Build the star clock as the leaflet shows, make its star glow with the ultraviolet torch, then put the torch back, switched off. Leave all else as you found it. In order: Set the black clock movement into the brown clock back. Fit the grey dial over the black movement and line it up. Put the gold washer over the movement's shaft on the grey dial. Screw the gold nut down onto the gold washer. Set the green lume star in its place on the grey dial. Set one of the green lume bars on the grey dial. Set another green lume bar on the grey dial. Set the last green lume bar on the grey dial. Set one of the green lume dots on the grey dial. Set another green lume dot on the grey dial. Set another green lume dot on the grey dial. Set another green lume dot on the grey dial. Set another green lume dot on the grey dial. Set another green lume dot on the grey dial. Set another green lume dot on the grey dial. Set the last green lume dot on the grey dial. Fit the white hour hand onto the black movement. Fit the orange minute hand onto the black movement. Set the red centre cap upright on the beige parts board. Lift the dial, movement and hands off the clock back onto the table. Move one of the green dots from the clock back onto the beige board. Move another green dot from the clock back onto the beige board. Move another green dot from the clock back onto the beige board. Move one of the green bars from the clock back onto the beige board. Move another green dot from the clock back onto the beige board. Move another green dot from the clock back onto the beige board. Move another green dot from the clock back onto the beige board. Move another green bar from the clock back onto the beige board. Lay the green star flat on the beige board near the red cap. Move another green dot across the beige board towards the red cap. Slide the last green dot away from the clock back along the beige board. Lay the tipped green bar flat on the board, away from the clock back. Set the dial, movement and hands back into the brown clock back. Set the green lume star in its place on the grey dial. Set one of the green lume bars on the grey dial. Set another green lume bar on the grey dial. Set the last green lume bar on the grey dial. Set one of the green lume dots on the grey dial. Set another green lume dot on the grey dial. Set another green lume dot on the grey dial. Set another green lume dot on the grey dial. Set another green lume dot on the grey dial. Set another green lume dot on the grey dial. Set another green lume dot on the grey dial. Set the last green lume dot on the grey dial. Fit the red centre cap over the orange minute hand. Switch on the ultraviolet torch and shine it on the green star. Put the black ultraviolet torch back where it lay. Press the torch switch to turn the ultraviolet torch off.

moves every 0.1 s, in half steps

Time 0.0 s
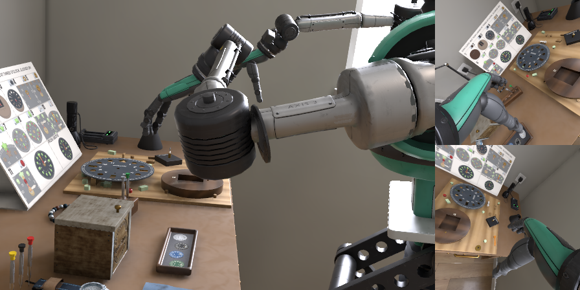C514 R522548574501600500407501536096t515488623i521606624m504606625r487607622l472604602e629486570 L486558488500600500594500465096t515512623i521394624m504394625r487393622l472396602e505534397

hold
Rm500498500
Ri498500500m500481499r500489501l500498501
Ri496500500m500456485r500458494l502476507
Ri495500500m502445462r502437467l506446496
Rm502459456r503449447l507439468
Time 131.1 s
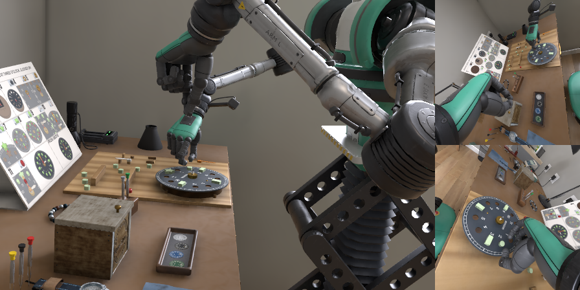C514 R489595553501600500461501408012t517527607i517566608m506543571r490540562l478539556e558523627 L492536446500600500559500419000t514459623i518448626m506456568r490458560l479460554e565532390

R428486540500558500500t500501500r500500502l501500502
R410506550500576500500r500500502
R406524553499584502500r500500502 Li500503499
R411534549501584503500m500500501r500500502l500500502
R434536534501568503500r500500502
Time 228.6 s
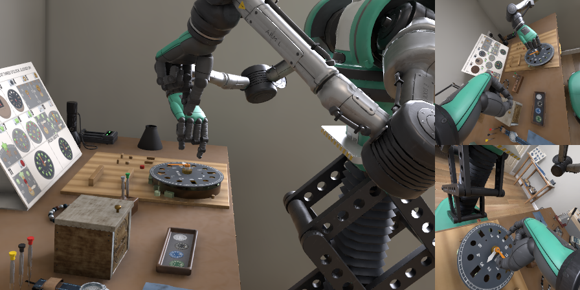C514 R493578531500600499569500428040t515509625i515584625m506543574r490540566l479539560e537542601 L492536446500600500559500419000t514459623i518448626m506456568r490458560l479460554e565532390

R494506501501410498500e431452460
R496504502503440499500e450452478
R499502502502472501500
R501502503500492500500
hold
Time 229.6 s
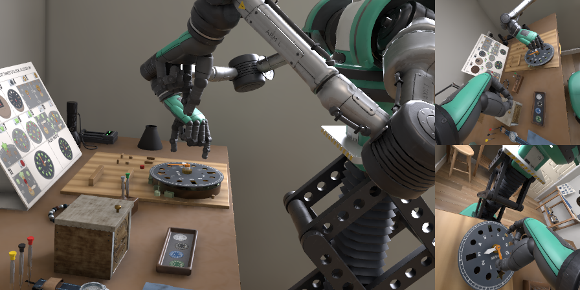C514 R492579532500600500590500457053t515502625i518593626m505546595r490540566l479539560e527534595 L492536446500600500559500419000t514459623i518448626m506456568r490458560l479460554e565532390

Rt500483498i506513499m500560540
Ri505507499m501546521
Ri503506499m502526503
Rm501511499
R500498500
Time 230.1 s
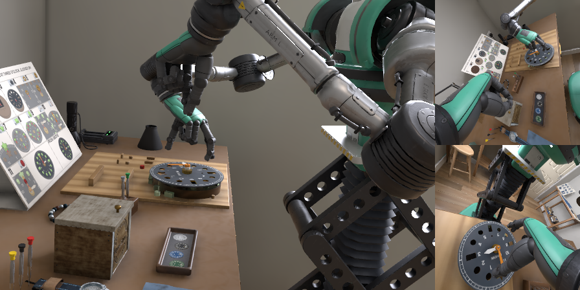C514 R492579532500600500590500457096t515488623i523606624m506604625r490540566l479539560e527534595 L492536446500600500559500419000t514459623i518448626m506456568r490458560l479460554e565532390

Rm500504500
hold
hold
hold
hold
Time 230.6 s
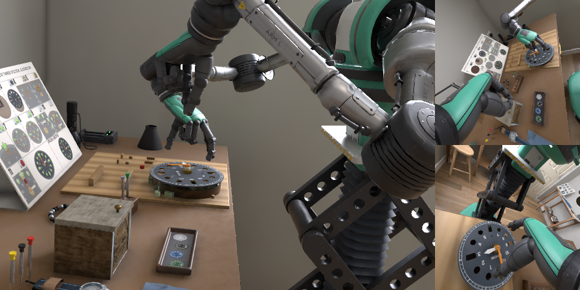C514 R492579532500600500590500457096t515488623i523606624m506606625r490540566l479539560e527534595 L492536446500600500559500419000t514459623i518448626m506456568r490458560l479460554e565532390

hold
hold
hold
R500502500t500510501i500492501m500495500
R500506500t500516501i500487501m500489500
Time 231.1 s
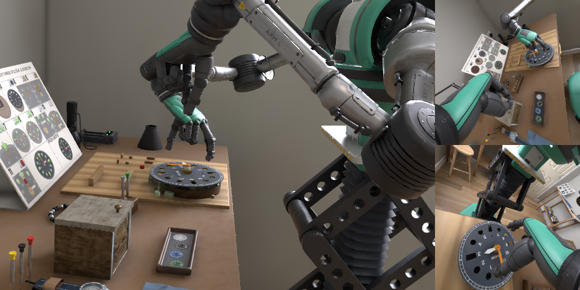C514 R492579532500600500590500457094t515493624i523601625m506603625r490540566l479539560e527534595 L492536446500600500559500419000t514459623i518448626m506456568r490458560l479460554e565532390

R499510502t500516501i500486501m500488500
R498514503t500514500i500488500m500488500
R498516503t500514500i500488500m500488500
R499516502t500514500i500489500m500488500
R499514502t500512500i500489500m500488500
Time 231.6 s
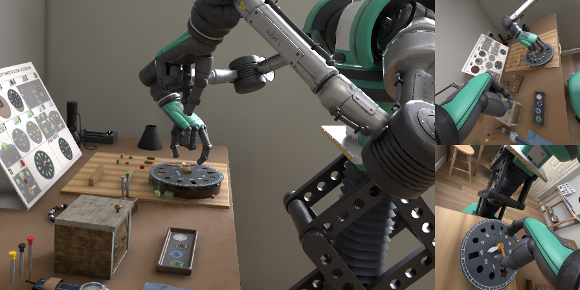C514 R491583532500600500590500457051t515516624i523581626m506584625r490540566l479539560e527535595 L492536446500600500559500419000t514459623i518448626m506456568r490458560l479460554e565532390

R500514500t500503500i500489500m500488500
R500514500t500502500i500495500m500490500
R500516500t500501500i500496500m500495500
R500516500t500502500m500497500
R500516500t500499500m500499500
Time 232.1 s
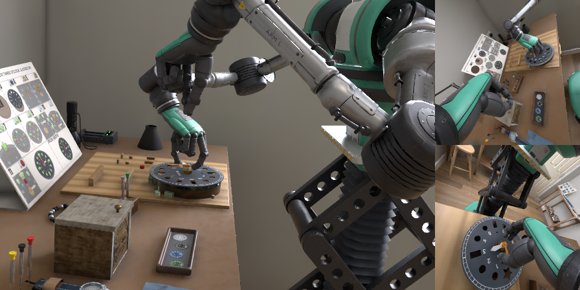C514 R491587532500600500590500457037t515520624i523572626m506572625r490540566l479539560e528536594 L492536446500600500559500419000t514459623i518448626m506456568r490458560l479460554e565532390

R500514500t500505499i500496499m500496499r500500499l500500499
R500514500t500501500i500499500m500499500r500501500l500501500
R500510500t500504500i500498500m500498500r500501500
R500508500t500500501i500501500m500501500r500500501l500500501
Rm500501500
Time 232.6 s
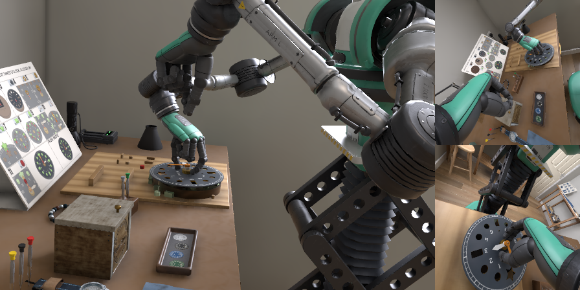C514 R491590532500600500590500457032t515523624i523570625m506570625r490541566l478539560e528537593 L492536446500600500559500419000t514459623i518448626m506456568r490458560l479460554e565532390

Rt500499500
hold
hold
hold
R501502503499500497500
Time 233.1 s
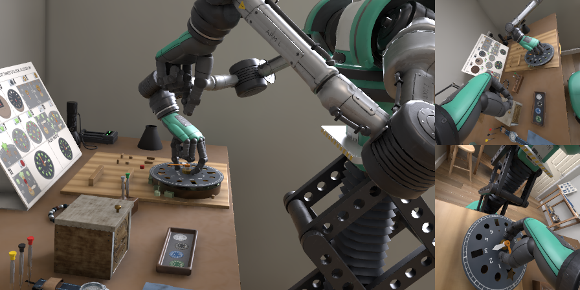C514 R491590532500600500590500457034t515522624i523571625m506571625r490540566l478539560e528537593 L492536446500600500559500419000t514459623i518448626m506456568r490458560l479460554e565532390

R501504503499500494500
hold
R502502501
hold
hold
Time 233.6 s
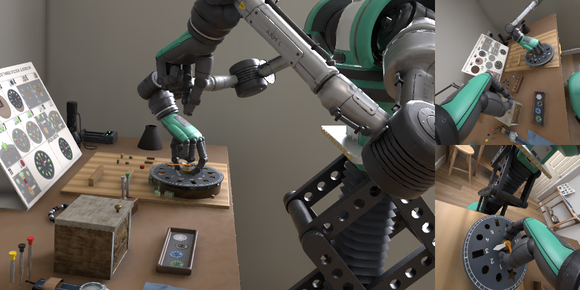C514 R491591532502600499590498457034t515522624i523571625m506571625r490540566l478539560e528538593 L492536446500600500559500419000t514459623i518448626m506456568r490458560l479460554e565532390

Rt500503500i500498500m500498500
R500500500t500505500i500496500m500495500
hold
R500502500t500505500i500496500m500495500
Rt500504500i500496500m500495500
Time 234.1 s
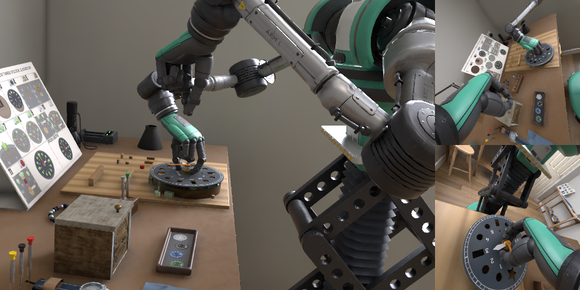C514 R491591533502600499590498457025t515526624i523566625m506566625r490540566l478539560e528538593 L492536446500600500559500419000t514459623i518448626m506456568r490458560l479460554e565532390

Rt500504500i500496500m501500500
Rt500505500i500496500m500501500
Rt500505500i500501500
Rt500505500
Rt500506500
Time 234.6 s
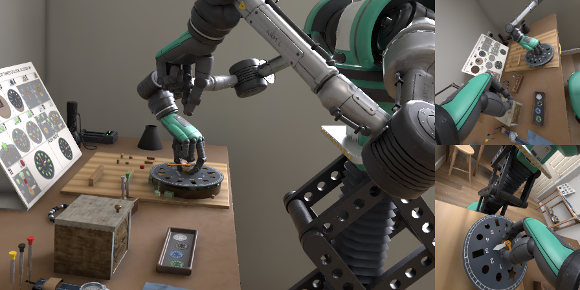C514 R491591533502600499590498457021t515530625i524566625m506567626r490540566l478539560e528537593 L492536446500600500559500419000t514459623i518448626m506456568r490458560l479460554e565532390

R503502499t500506500
R503500499t500503499i500499500m500499499
R503498499t501509497i500496499m500495498r500500498l501500498
R502494501t502517494i499492498m500492497r500500497l501500497
Rt502521492i499490497m500490496
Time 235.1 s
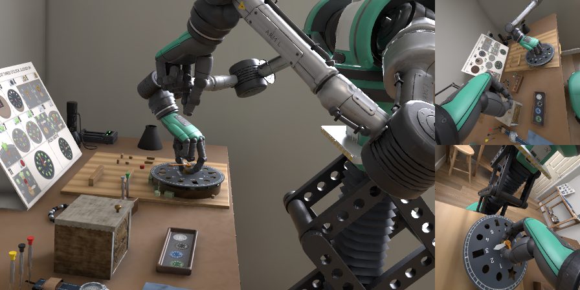C514 R492590533502600499590497457016t515534624i524565625m506565625r490540564l479539558e528538593 L492536446500600500559500419000t514459623i518448626m506456568r490458560l479460554e565532390

Rt502519493r500500497l501500497
Rt501512496i499493498m499492498r500500497
R500502500m499491497l500500498
Rt502511496i499494498r500500497l500500498
R500500500t503513495i499493498m500490496l500500498
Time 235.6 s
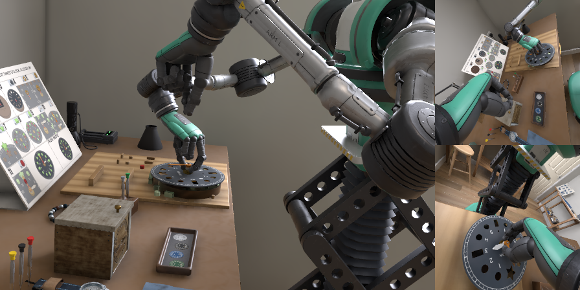C514 R492589532503600499590497458009t514538623i523561624m506564625r490540560l479539554e528537593 L492536446500600500559500419000t514459623i518448626m506456568r490458560l479460554e565532390

R500498500
R500496500r500501497l500501498
R500492500
R500488500
R500484500
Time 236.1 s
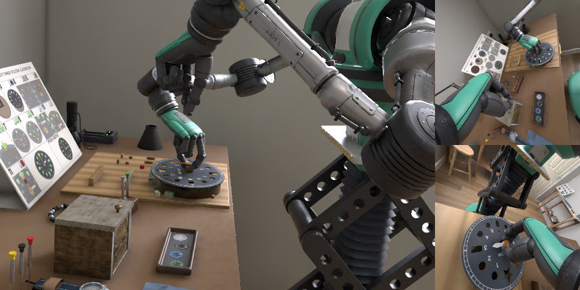C514 R492588532503600499590497457006t516539622i524561624m506561624r490541557l479540552e528537593 L492536446500600500559500419000t514459623i518448626m506456568r490458560l479460554e565532390

R500482500t500513496m499490496r499501499l500501499
R500478500i498491497m500496499
R502478501e496488507
R502480501t500513495m500495498r500502499l500501499
hold
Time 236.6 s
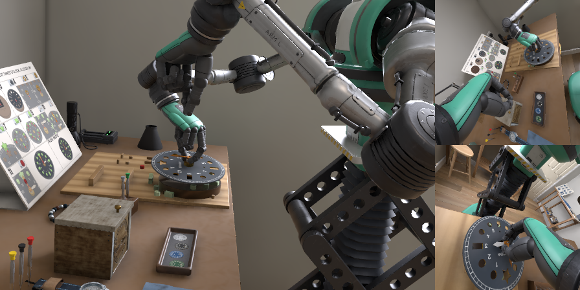C514 R492583533502600499590498457005t515540623i523560624m506560624r490543556l478542551e527535594 L492536446500600500559500419000t514459623i518448626m506456568r490458560l479460554e565532390

hold
hold
R502496508498502499500
R501494522498504499500
R502494543498506499500
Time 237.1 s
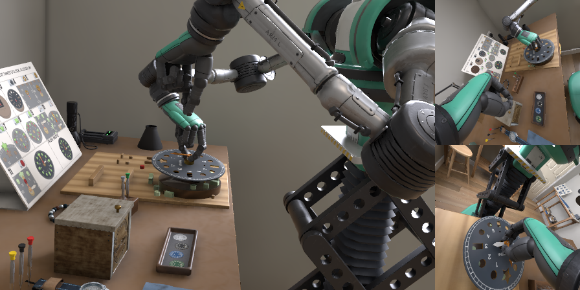C514 R492583535503600498590497456005t515540623i523560624m506560624r490543556l478542550e528535596 L492536446500600500559500419000t514459623i518448626m506456568r490458560l479460554e565532390

R503492563497508498500t500513495m500493497
R506492586495512497500
R507494603495514497500
R506498612493516496500
R506500616493516496500
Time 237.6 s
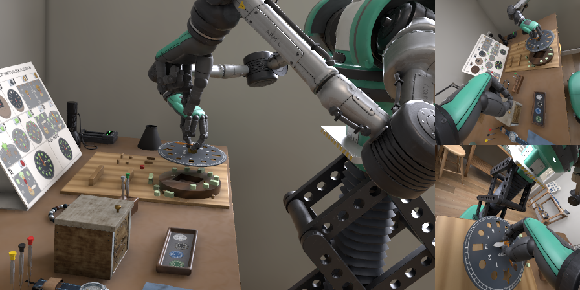C514 R493582560505600493584492446005t515540623i523559624m506560624r490543556l478542550e538532611 L492536446500600500559500419000t514459623i518448626m506456568r490458560l479460554e565532390

R506506616493516496500e547472553
R506508616495516497500
R507514617495516497500
R508518616495514497500
R507526615497510498500
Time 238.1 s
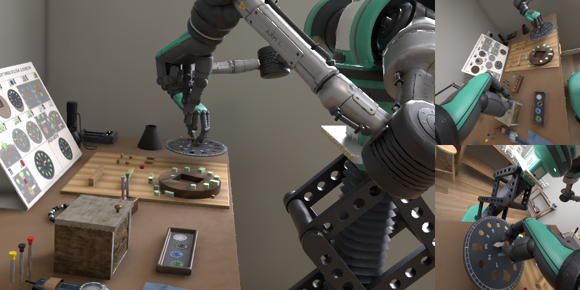C514 R495586590506599486575486435005t515540623i523559624m506560624r490543556l478542550e549526622 L492536446500600500559500419000t514459623i518448626m506456568r490458560l479460554e565532390

R506530612
R507532610
R508530606t500512496
R505520590
R504510573
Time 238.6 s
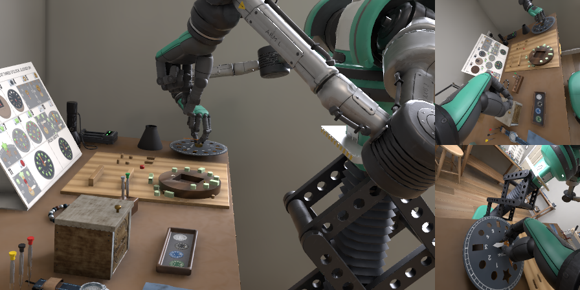C514 R496593617506599485574486434005t515539623i523559624m506560624r490543556l478542550e549526622 L492536446500600500559500419000t514459623i518448626m506456568r490458560l479460554e565532390

R503504549
R501502529
R500504512
R500508504
R500510500
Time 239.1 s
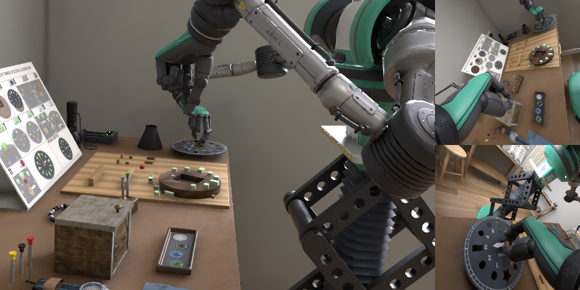C514 R497595623506599486574486435005t514539623i523559624m506560624r490543556l478542550e547526620 L492536446500600500559500419000t514459623i518448626m506456568r490458560l479460554e565532390

R500508500
R500506500
R500504500
Rm500492496
hold
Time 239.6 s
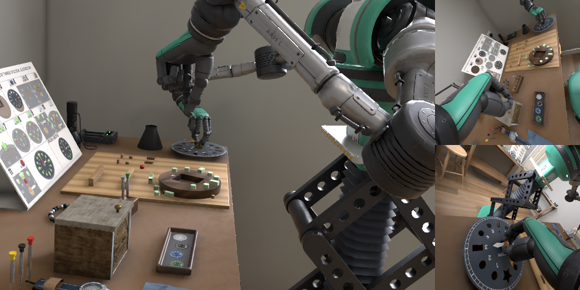C514 R497596623506599486574486435005t514539623i523559624m506560624r490543556l478542550e546527620 L492536446500600500559500419000t514459623i518448626m506456568r490458560l479460554e565532390

hold
Rt500506498i500497499m500496498
Rt499500500i500499500m500500501
Rt500499500i500501500m500501500
R501500498t500498500i500502500m500502500
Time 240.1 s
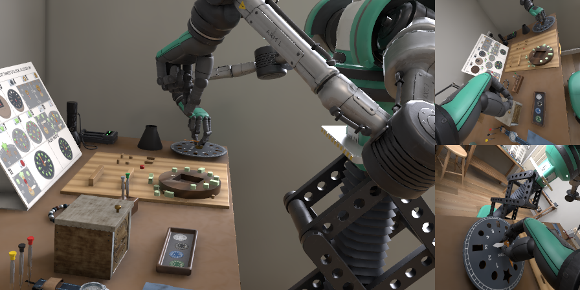C514 R497596623506599486574486435007t515538624i523560624m506561625r490543556l478542550e546527620 L492536446500600500559500419000t514459623i518448626m506456568r490458560l479460554e565532390

Rt500498500i500502500
Rt500497500i500503500m500503500
Rt500486500i500510500m500509500r500498504l500498503
Rt500477500i500516501m500515501l500499503
Rt500476500i500517501m500516501r500498507l501498506
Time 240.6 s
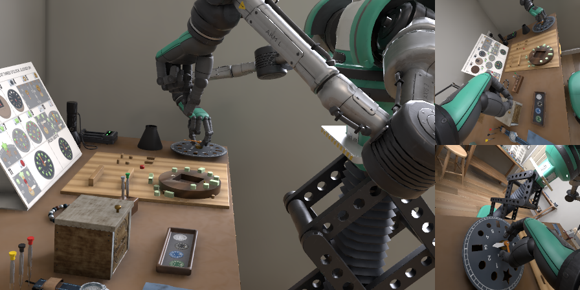C514 R497596622506599486574486435037t515521624i523574625m506573625r490541559l478541553e546527620 L492536446500600500559500419000t514459623i518448626m506456568r490458560l479460554e565532390

Rt500488501i500510501m500509501l501499503
Ri500503500r500500504
Rt500501500r500500502l500500502
R500498500r500500502
R500496500r500500502
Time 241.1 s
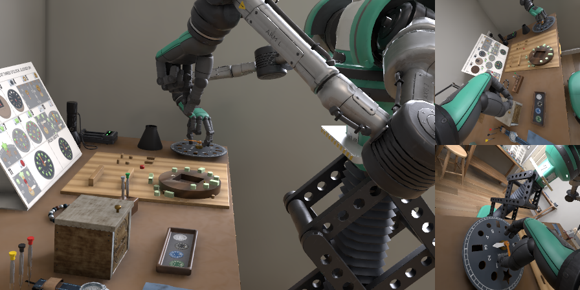C514 R497596622506599486574486435050t515514624i523579625m506579626r490541565l478540558e546527620 L492536446500600500559500419000t514459623i518448626m506456568r490458560l479460554e565532390

R500490500l500500502
R500484500
R500476500l501500501
R500470500e507482511
R502468501
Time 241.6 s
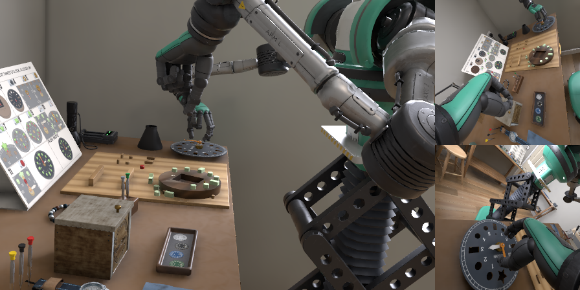C514 R496591623506599487574487435050t515514624i523579625m506579626r490541566l479540559e548524621 L492536446500600500559500419000t514459623i518448626m506456568r490458560l479460554e565532390

R500470500
R500478500
R500484500
R500490500
hold
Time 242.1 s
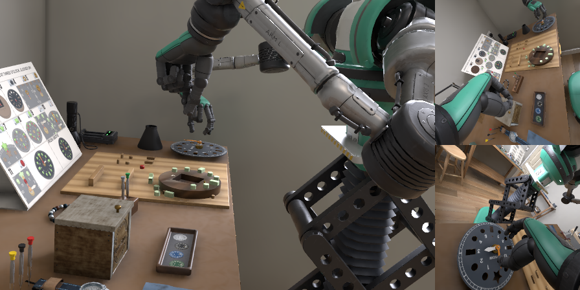C514 R496586623506599486574486435050t515514624i523579625m506579626r490541566l479540559e549522623 L492536446500600500559500419000t514459623i518448626m506456568r490458560l479460554e565532390

hold
hold
Ri500501501m500499499
Rt500494501i498508501m500489495
Rt500485502i495517501m499474480
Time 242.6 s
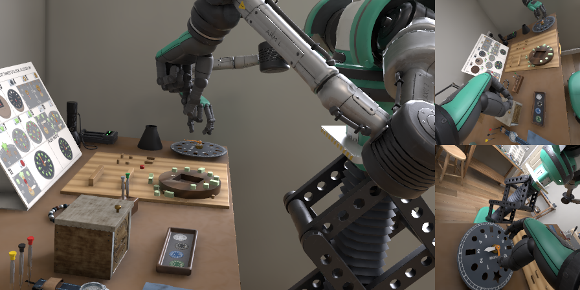C514 R496586623506599486574486435053t515511625i522584626m506572622r490541566l479540559e549522623 L492536446500600500559500419000t514459623i518448626m506456568r490458560l479460554e565532390

Rt500478500i494522499m500468462
Rt501480498i494518497m501478458
Rm501490471
hold
Rm500499495
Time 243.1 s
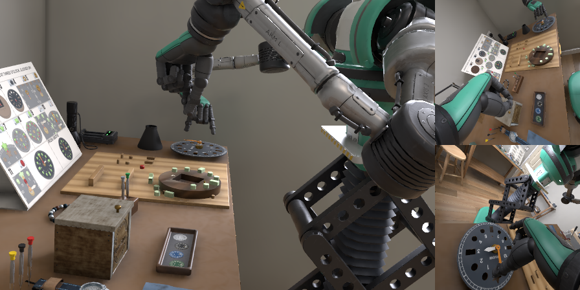C514 R496586623506599486574486435072t516488623i515606624m506543576r490541566l479540559e549522623 L492536446500600500559500419000t514459623i518448626m506456568r490458560l479460554e565532390

Rm500500498
R500494493t499510502i499495502
R499482478502500501500t499516501i499489502
R498476461t500515499i500489502
R498480447502500501500t500511494i500488498
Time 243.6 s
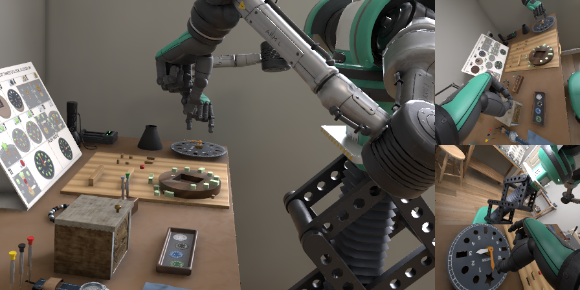C514 R496583617506599487574487434050t515504624i515595626m506543574r490541566l479540559e550521624 L492536446500600500559500419000t514459623i518448626m506456568r490458560l479460554e565532390

R496488439502500501500t500509488i500490492
R495492436504500500500t501511484i500489487
R496496434503500502500t501510488i501489485
R496498434t501512493i501489489
R495500436502500501500t501510498i502490495
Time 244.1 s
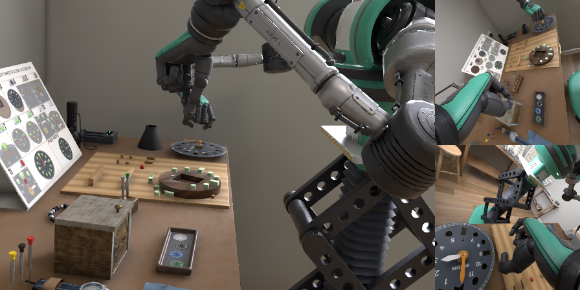C514 R495582600504599491575490434024t516520607i516575608m506543574r490541566l479540559e552522625 L492536446500600500559500419000t514459623i518448626m506456568r490458560l479460554e565532390

R496502434502500501500t500505499i501491499
R496502434503500502500t500501500i501495500e490504494
R496504434i501495500
R495504436503500502500
R495506436t501503500i500498500
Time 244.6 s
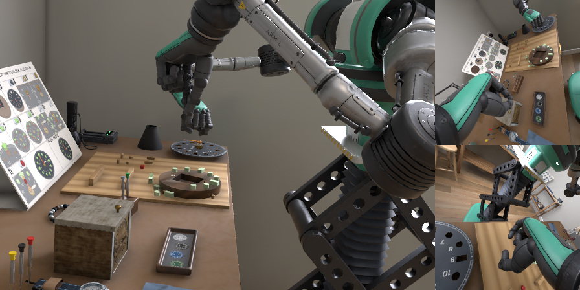C514 R494583583503600494575494434016t517523607i518566608m506543574r490541566l479540559e549525622 L492536446500600500559500419000t514459623i518448626m506456568r490458560l479460554e565532390

R494508433502500501500t501504500
R496508434503500502500t500502499i500497499m500500499
R495510436t500501500i500499500m500501500
R497512437503500502500t500501499i500498499
R497514437t500501500i500501500m500500501
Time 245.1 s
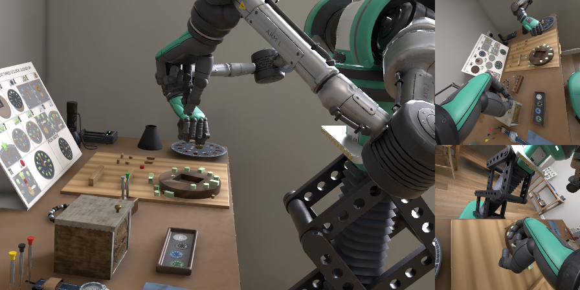C514 R493586566502600497575497434012t517527606i518565607m506544574r490541566l479540559e544530617 L492536446500600500559500419000t514459623i518448626m506456568r490458560l479460554e565532390

R495514436503500502500t500501500
R496518439
R496524439503500502500
R495526450
R498524468e488508485
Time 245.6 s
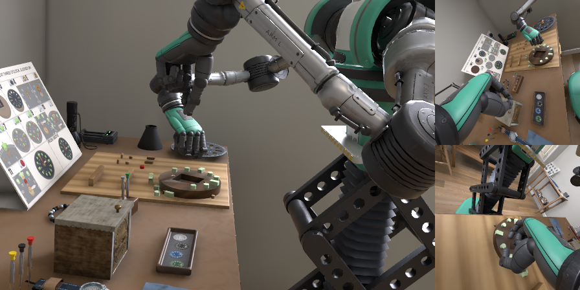C514 R491592552501600500575499434012t517528606i518566607m506543575r490541566l479540559e539535609 L492536446500600500559500419000t514459623i518448626m506456568r490458560l479460554e565532390

R499518486501500503500
hold
hold
hold
hold
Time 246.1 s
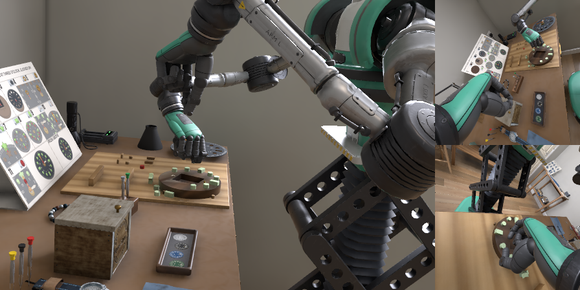C514 R491593551500600500575500434012t517528606i518566607m506543575r490541566l479540559e538535608 L492536446500600500559500419000t514459623i518448626m506456568r490458560l479460554e565532389

R499512497
R499526497
R499528497
R500520500
R500512500
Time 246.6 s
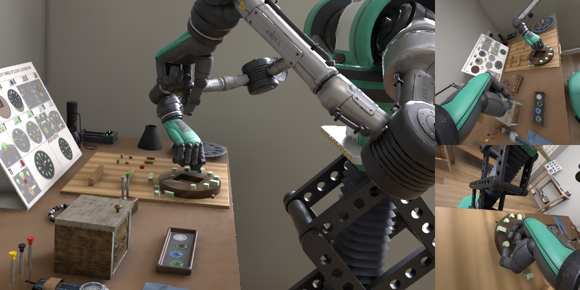C514 R491599550500600500575500434012t517528606i518566607m506543575r490541566l479540559e538537607 L492536446500600500559500419000t514459623i518448626m506456568r490458560l479460554e565532389

R502508501
hold
hold
hold
R500500500t500505500i500495500
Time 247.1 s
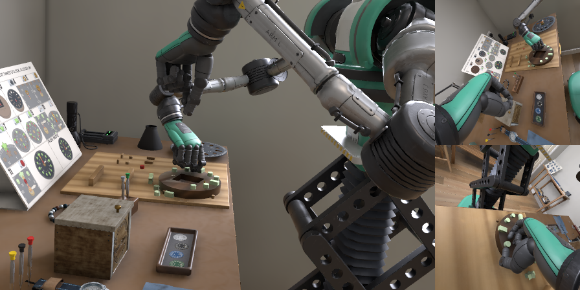C514 R491599550500600500575500434012t517528606i518566607m506543575r490541566l479540559e538537607 L492536446500600500559500419000t514459623i518448626m506456568r490458560l479460554e565532389

hold
hold
R500500500i500495500
Rt500501500
Rt500502500i500495500
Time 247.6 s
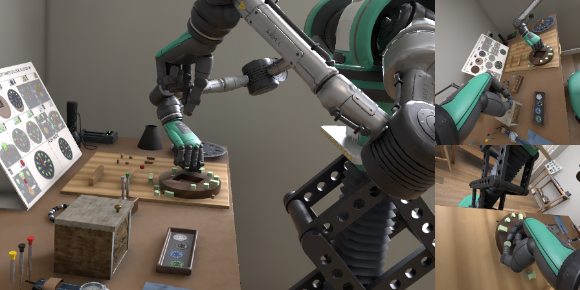C514 R491600550500600500575500434003t517533607i518559608m506543574r490541566l479540559e538537607 L492536446500600500559500419000t514459623i518448626m506456568r490458560l479460554e565532389

R500496500t500500499i500499499
R502490504t501503498i501496498m500500497r500500498l500500499
R510478522t501506496i501494496r500500497l500500497
R520472548t501507496i501493496m500500497
R530496573t501508497i502492496m500500497r500500497l501500498
